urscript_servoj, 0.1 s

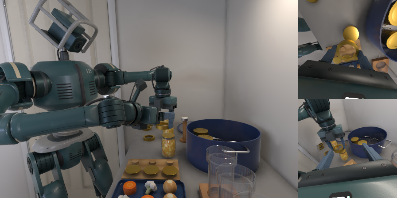R joints 74 29 -76 83 -39 44 -69, 516 61 244, -3 97 -23, 100 3 0, 90. L joints 93 47 -90 107 -87 91 152, 442 192 160, -1 -2 -100, 100 5 -1, 65. Torso joints 416. Base. Camera 853 -400 392, -62 76 -17, 78 63 -4
servoj([1.2864, 0.5066, -1.3253, 1.4420, -0.6832, 0.7675, -1.2089]) # right
rq_move(47) # right
servoj([1.6161, 0.8264, -1.5753, 1.8630, -1.5149, 1.5815, 2.6600]) # left
rq_move(105) # left
set_torso([0.416])
set_base([0.000, 0.000, 0.0000])

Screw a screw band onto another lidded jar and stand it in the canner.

servoj([1.6197, 0.8214, -1.5767, 1.8575, -1.5203, 1.5872, 2.7025]) # left
rq_move(124) # left
set_base([0.000, 0.000, 0.0002])
